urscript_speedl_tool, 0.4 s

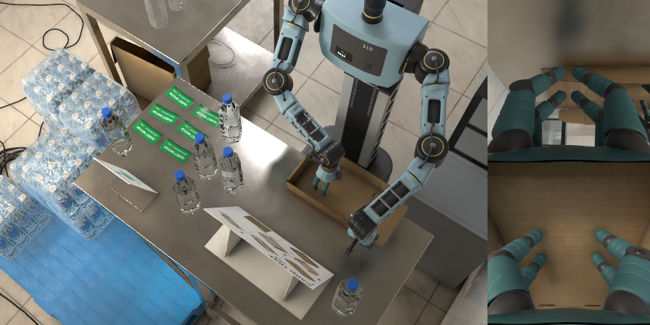R 212 1823 878, 0 100 0, 60 0 80, 64, tips 19 -40 131, 19 40 131, -19 40 131, -19 -40 131. L 309 1737 634, 16 97 19, -79 1 62, 6, tips 19 12 131, 19 -11 131, -19 -11 131, -19 11 131. Base. Camera 1840, -4 88 47, 100 5 0

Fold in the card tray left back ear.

speedl(in_tool([0.001, -0.001, 0.000, 0.00, 0.00, 0.00]), a=5) # right
rq_move(107) # right
set_thumb([0.000, 0.000, 0.000]) # right
set_index([0.000, 0.000, 0.000]) # right
set_middle([0.000, 0.000, 0.000]) # right
set_ring([0.000, 0.000, 0.000]) # right
speedl(in_tool([-0.037, -0.015, 0.112, 0.00, 0.00, -0.01]), a=5) # left
rq_move(241) # left
set_thumb([0.000, 0.000, 0.000]) # left
set_index([0.000, 0.000, 0.000]) # left
set_middle([0.000, 0.000, 0.000]) # left
set_ring([0.000, 0.000, 0.000]) # left
set_base([0.000, 0.000, 0.000])
